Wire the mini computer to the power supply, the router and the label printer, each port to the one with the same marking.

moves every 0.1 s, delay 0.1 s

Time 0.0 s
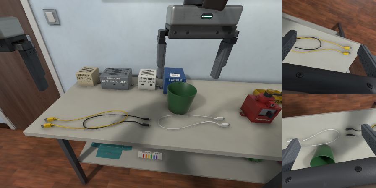C534 R526533315500600500400500498110e588490281 L433537308500600500400500498110e392486249 E499534

hold
B504500502
B514500506
B528500512
B541501517
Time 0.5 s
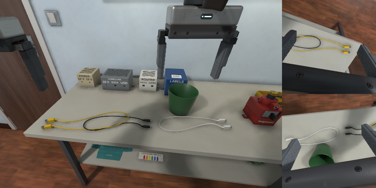C534 R526533315500600500400500498110e588490279 L433537308500600500400500498110e392486248 E499534

B551501521
B557501524
B560501526
B560502526
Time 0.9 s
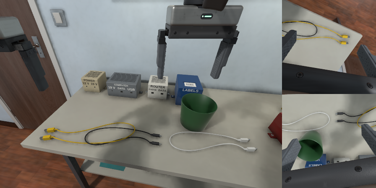C534 R526533315500600500400500498110e589490276 L433537308500600500400500498110e393486246 E499534

R499500500 B556502524
B549501520
B538500516
B526500511
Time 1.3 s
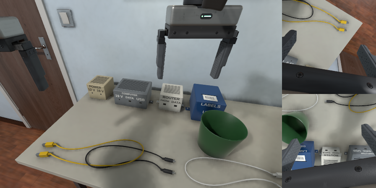C534 R526533315500600500400500498110e588490278 L433537308500600500400500498110e393486247 E499534

R501499498 B512500506
hold
hold
hold
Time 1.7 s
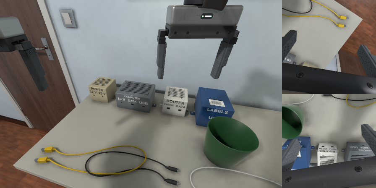C534 R526533315500600500400500498110e588490281 L433537308500600500400500498110e392486249 E499534

hold
hold
hold
R500501500 L500501500
R500507500e500507500 L500507500e500507500
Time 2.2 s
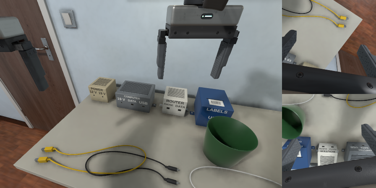C534 R526533315500600500400500498110e588490281 L433537308500600500400500498110e392486249 E499534

R500515500e500515500 L500515500e500515500
R500521500e500520500 L500521500e500520500
R500522500e500521500 L500522500e500521500
R500519500e500521500 L500519500e500521500
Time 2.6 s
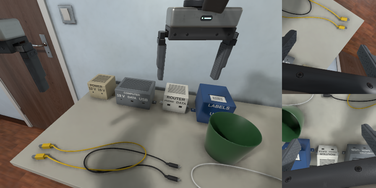C534 R526534315500600500400500498110e588489281 L433538308500600500400500498110e392485249 E499534

R500512500e499514500 L500512500e500514500
hold
hold
hold
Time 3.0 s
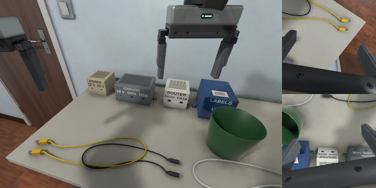C534 R526533315500600500400500498110e588490281 L433537308500600500400500498110e392486249 E499534

hold
E499501
E491514
E478535
E468553
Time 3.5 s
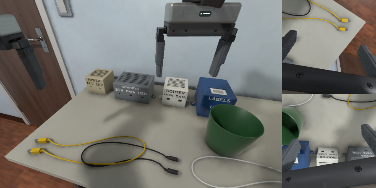C536 R524533315500600500400500497110e587490283 L432537307500600500400500496110e392485247 E498536

E468551
E479534
hold
hold
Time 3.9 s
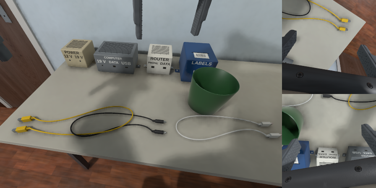C547 R513529320500600500401500484110e580485295 L422532300500600500401500484110e390481235 E491547

hold
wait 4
L498499500
L495498499
L491498498501499500500
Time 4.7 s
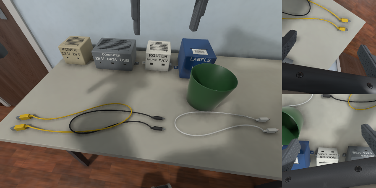C548 R513528320500600500401500484110e579485295 L422532300500600500401500484110e390481235 E491547

L487497497502499500500e497501489
L483496496502499500500e498501486
L480495495503498500500e496503484
L477495494503498500500e494505483
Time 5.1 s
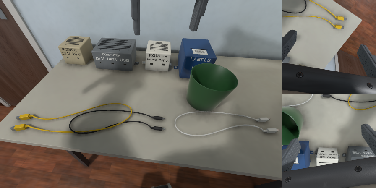C548 R513528320500600500401500484110e579485295 L416531298500600502402501482110e389481231 E491547

L474495492503499500500e493506481
R500500500 L472496490503499500500e493508479
L471497488503499499500e492511478
L470499487503499498500e492513477
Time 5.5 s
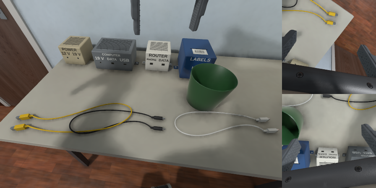C548 R513528320500600500401500484110e579485295 L405529295501600507402502480110e386484222 E491547

L470501486503500498500e492515477
L471504485503501497500e491518478
L472507485503502497500e490521479
L474510485503503496500e491523481
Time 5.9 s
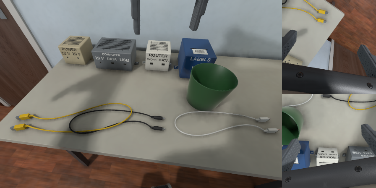C548 R513528320500600500401500484110e579485295 L392529289505599512402507481110e382491212 E491547

L477514486503504496500e491526484
L480517489503506496500e491528488
L484519492502508496500
L488521495502510495500e491529496
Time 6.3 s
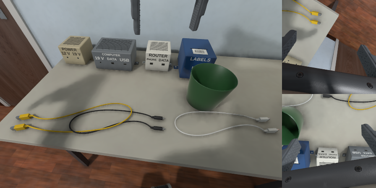C548 R513528320500600500401500484110e579485295 L382535283512598517402514488110e378503205 E491547

L492522498502511495500e491530500
L496522502503512496500e492529504
L500522505502514497500e493528507
L504520509502516498500e493526513
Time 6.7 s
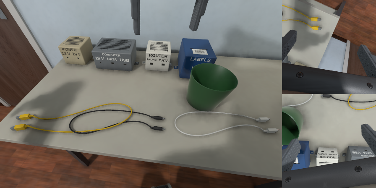C548 R513528320500600500401500484110e580485295 L378544282522596518403522505110e374516205 E491547

L507519512502517499500e493523517
L509516514502518500500e495519519
L511513516502519501500
L512511517502519502500e497513523
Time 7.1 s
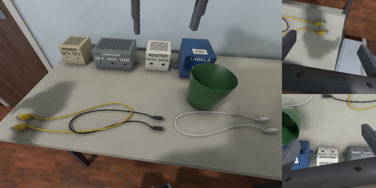C548 R513528320500600500401500484110e579485295 L381552287529595515408523530110e372526212 E491547

Re500498500 L513508517502519503500e498507523
Re500499499 L513505517501518504500e499502524
L512501518501519505500e500500527
Re500498499 L511499516501518506500e501497524
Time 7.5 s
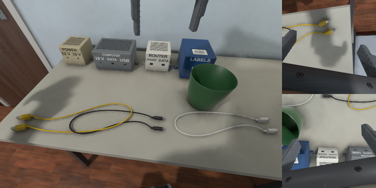C548 R513528320500600500401500484110e580485295 L386556294528596509419519556110e371530222 E491547

Re500499498 L510499514501517507500e502494520
Re500504501 L508496513501516507500e502492519
L507494512501514507500e503491518
L506493511501513508500e503490515
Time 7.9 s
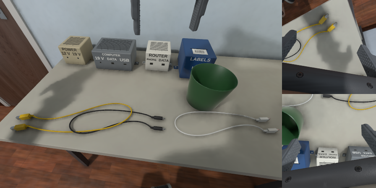C548 R513528320500600500401500484110e579485295 L390555301520598503435511575110e371527232 E491547

L504493509500512508500e503490513
L502493508500510507500e503490511
L502494507500508506500e503490509
L502494505500507506500e503491508
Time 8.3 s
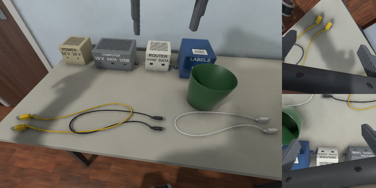C548 R513528320500600500401500484110e579485295 L392552305509600501449504586110e372523238 E491547

L501494504500506505500e503491507
L500495503500505504500e502493504
L500496502500503503500e502495505
L500498502e501497502
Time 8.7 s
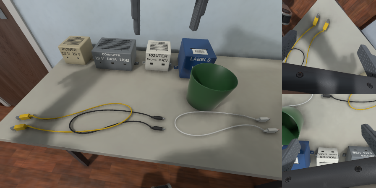C548 R513528320500600500401500484110e579485295 L393550307502600500457500590110e374519241 E491547

hold
L500500500500500500500
hold
hold
R493504501500499503487 L500505500500502498483
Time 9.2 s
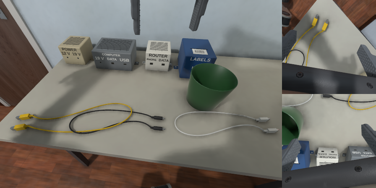C548 R513528320500600500401500484110e579485295 L393549307500600500458500591110e374518242 E491547

R484509502499497508475 L501512500501505495466
R470516504499494515500 L501522500502507492500
R458523506499492520487 L501532500503509489483
R449528507500491524500e496524517 L501542500503510489500
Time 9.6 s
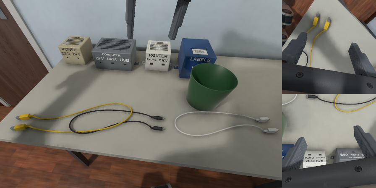C548 R503533321484599498404484478073e579489298 L393556307509600502466501594062e373521240 E491547

R443530507501491525488 L501547500504509489483
R441531508502491526500 L502543500503507491500
R441530508502491526488 L502536500502505494500
R442530508503492526500e485539518 L503525501
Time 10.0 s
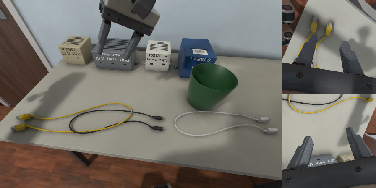C548 R479546324450586495420451465048e576501306 L394575307524597504478501598042e372527234 E491547

R443529507504493525492e481540516 L502515500501501500500
R448528507503495519500e475538514 L501507500
R456526506502497513500e473530510
R469520503502499507500e479518505
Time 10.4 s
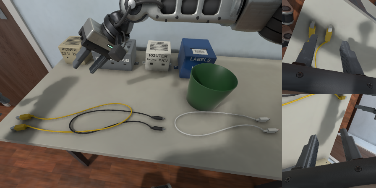C548 R455559327426567491442431456040e567518313 L395581307525597505480500598042e371529233 E491547

R482513501
R492506500
hold
hold
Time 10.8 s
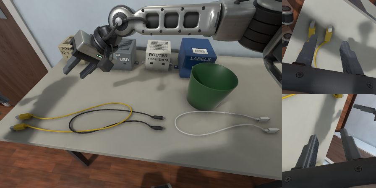C548 R448563327424564492445429455040e560523315 L395580308525597505480500598042e371529233 E491547

hold
L501506500500500500493
L503513501500499500485e501499500
L505522502e500500502
L507527502500500500497
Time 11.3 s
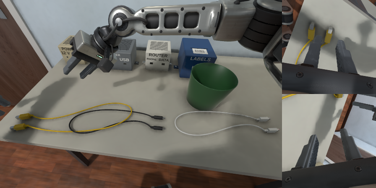C548 R448563327424564492445429455040e560523315 L395583308525597505479500598027e371529233 E491547

L507526501
L505520501
L503515501
L501511501
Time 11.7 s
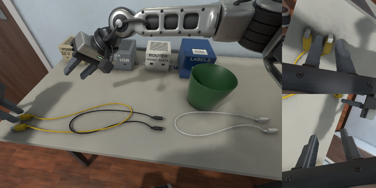C548 R448564327424564492445430455040e560523315 L398594308525597505479500598024e372531235 E491547

hold
L500503500
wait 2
L500500500
L500498500500500500476
hold
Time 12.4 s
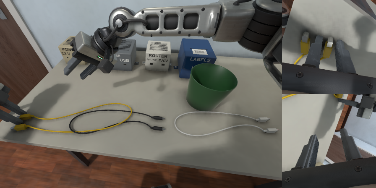C548 R448564327424564492445430455040e560523315 L398596309525597505479500598024e372532236 E491547

L500498500
hold
hold
hold
L500493500
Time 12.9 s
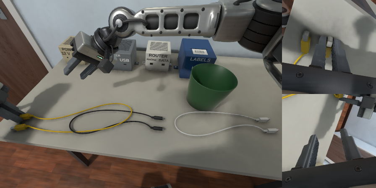C548 R448564327424564492445430455040e560523315 L398596309525597505479500598012e372531236 E491547

L501486501
L508477505501502499500
L517472509503506497500
L526472514508515494500
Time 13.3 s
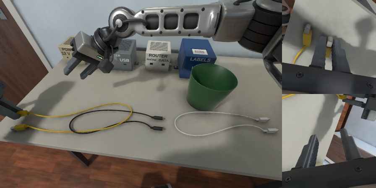C548 R448564327424564492445430455040e560523315 L400590309525597506480499598012e372530236 E491547

L533476518513525491500
L537481520517530489500
Re500501500 L538484521520532488500e503500512
L538484521523532489500
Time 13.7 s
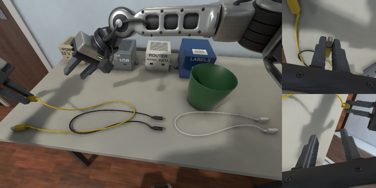C548 R448564327424564492445430455040e560523315 L413579317540591511512482598012e373530241 E491547

L538484521526531490500
L538486520527529491500
L535486519526525492500
L527489515521519494500
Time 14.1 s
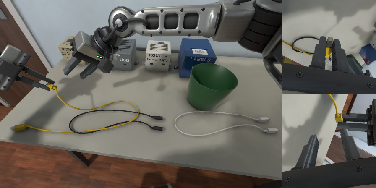C548 R448564327424564492445430455040e560523315 L430572326560578520547446569012e374532246 E491547

L517493510514512496500
L507497504507505498500
L502499501
hold
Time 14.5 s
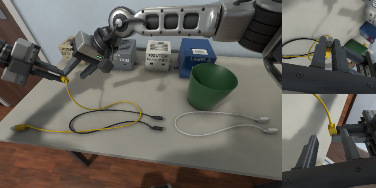C548 R448564327424564492445430455040e560523315 L438569331569569523555430545012e376534250 E491547

hold
R496502500500500500495
R491504499500500500489
R485508498
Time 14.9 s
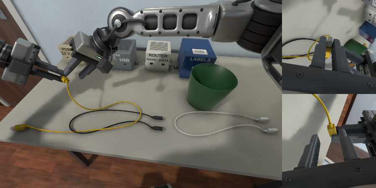C548 R447564327424564492445429455029e560523315 L438569331569569524555429545012e376534250 E491547

R482512497
R483512498
R487509499
R493506499
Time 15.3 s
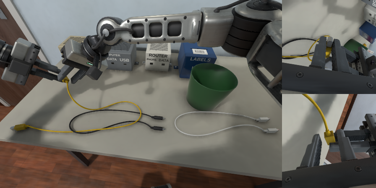C548 R440568326424564492445429455029e553525315 L438569331569569524555430545012e376534250 E491547

R497503500500500500497
R499501500500500500497
hold
R500500500500500500474
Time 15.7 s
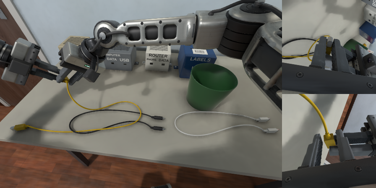C548 R439570326424564492445429455026e551527315 L438569331569569524555429545012e376534250 E491547

hold
hold
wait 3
L500500500500501500513
hold
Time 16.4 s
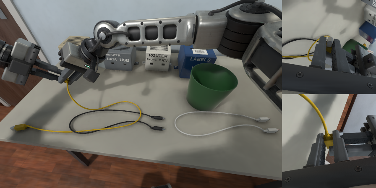C548 R439570326424564492445429455015e551527315 L438569331569569524555429545012e376534250 E491547

L500500500500500500500
hold
hold
L498499499
R503502500 L496496498
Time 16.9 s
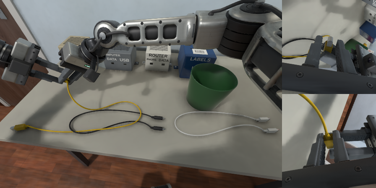C548 R439570326424564492445429455015e551527315 L438569331569569523555430545025e376534250 E491547

R507505502 L493491497
R516508506500501498500 L495487491e496491491
R528511510500503495500 L503483480498499500500
R542512514500507489500 L519487472494496502503
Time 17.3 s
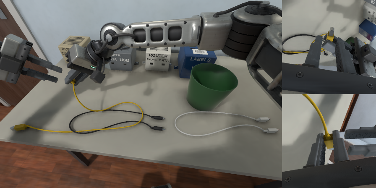C548 R444572328425566493443431456015e554527315 L436565327569569523555430545025e375532247 E491547

R551512518501511483500 L536497469489492505500
R556511521502515479500e519463493 L547506468484489507504
R559511521503517478500e515461491 L550509468481486508500
R560510522504518478500 L550509469479483509504
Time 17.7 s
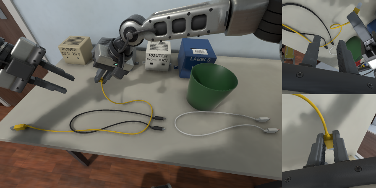C548 R466577336444583507420449467015e564517314 L452564314560578518553444564030e374529246 E491547

R560509522505519478500 L550509469479481510500
R559508522507520479500 L550510469481480511503
R559508521509520480500e502476490 L549509469482480511500e537476549
R559508522510519483500e504484493 L547508470483480511504
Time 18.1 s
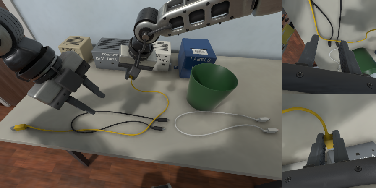C548 R492582346477594527403479490015e568504310 L474568300543590508537474589037e383522263 E491547

R557508523510516485500e512499497 L541507473485481512500
R550510525508512489500e517512501 L533506479488484510500
R539513525504507494500e519522503 L522504486492488506500
R525511522502503497500e514520503 L511501492496493503500
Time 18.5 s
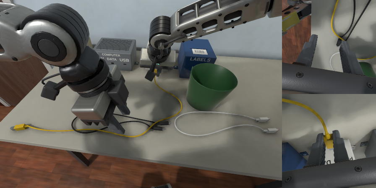C548 R515586356503591541401498510015e573503308 L491571290527596499515497599041e402512281 E491547

R512509516e504513503 L504500497498498501500
R503506510 L501500500499500500500
hold
hold
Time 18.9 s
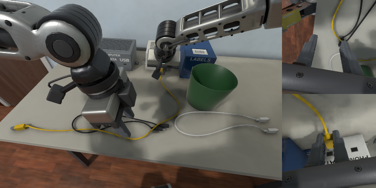C548 R521589363505591542401500512015e576509309 L493571289525597497512500599041e407511284 E491547

hold
hold
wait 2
R499499500
hold
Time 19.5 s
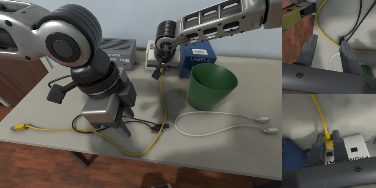C548 R521589362505591542401500512015e576509309 L493571289525597497512500599041e407511284 E491547

hold
hold
R503500502501500500500
R506500504
R508500507501500500500
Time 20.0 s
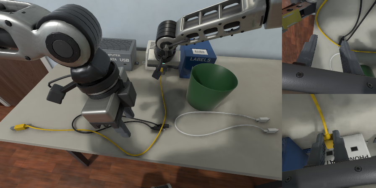C548 R521589363505590543401500512015e576509309 L493571289525597497512500599041e407511284 E491547

R507500509
R505500509501501500500
R503500509
R501500510
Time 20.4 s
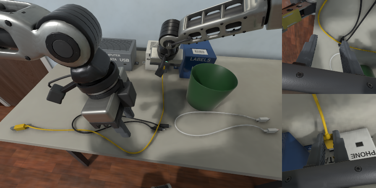C548 R524589367505590544401500512015e578510309 L493571289525597497512500599041e407511284 E491547

R501500510
hold
R500499503
hold
